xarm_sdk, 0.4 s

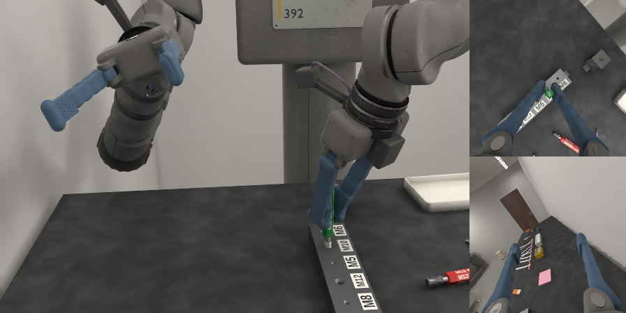R 637 -241 271, 100 0 -7, -3 -94 -34, 124. L 516 -12 75, -29 -29 -91, -72 70 1, 11. Camera 1231 -57 421, -93 -9 -35, -8 100 -4
right.set_servo_cartesian([636.7, -241.2, 270.6, -101.7, -69.6, -79.1])
right.set_gripper_position(850)
left.set_servo_cartesian([515.7, -11.5, 74.7, 179.4, -24.0, -133.9])
left.set_gripper_position(76)

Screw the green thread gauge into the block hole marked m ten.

right.set_servo_cartesian([636.7, -241.1, 270.6, -101.6, -69.6, -79.1])
left.set_servo_cartesian([514.8, -10.7, 74.7, 180.1, -24.0, -169.9])
left.set_gripper_position(173)
